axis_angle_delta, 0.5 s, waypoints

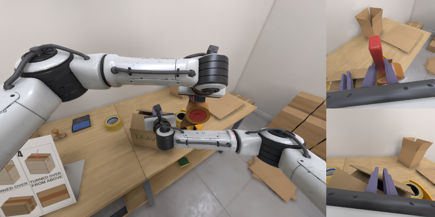R 615 75 208, 92 24 -30, 25 -97 0, 14. L 569 -101 335, 75 -11 -66, -13 -99 2, 22. Base. Camera 155 6 590, 78 5 -63, 7 -100 0

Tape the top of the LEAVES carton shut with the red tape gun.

right position: 0.1 0.0 -4.5; rotation: -0.50 0.85 0.15 0.7
left position: 0.0 0.0 -3.3; rotation: -0.66 0.71 -0.25 0.2; gripper: 0.0
base: 0.0 0.0 0.0
